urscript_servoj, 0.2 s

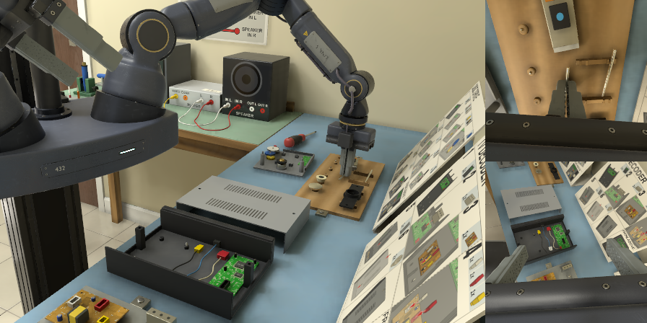R joints -17 5 -22 114 36 54 56, 416 -129 363, 24 70 -67, 95 -3 30, 110. L joints 65 53 31 78 127 -49 85, 407 560 26, 1 0 -100, 99 16 1, 3. Torso joints 576. Base. Camera 883 -364 454, -62 68 -38, 73 69 4
servoj([-0.2901, 0.0907, -0.3924, 1.9920, 0.6363, 0.9481, 0.9802]) # right
rq_move(0) # right
servoj([1.1356, 0.9267, 0.5395, 1.3650, 2.2153, -0.8538, 1.4885]) # left
rq_move(249) # left
set_torso([0.576])
set_base([0.000, 0.000, 0.0000])

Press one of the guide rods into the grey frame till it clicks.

servoj([1.1461, 0.8599, 0.5655, 1.3964, 2.2466, -0.8915, 1.4767]) # left
rq_move(255) # left
set_base([0.000, 0.000, -0.0001])
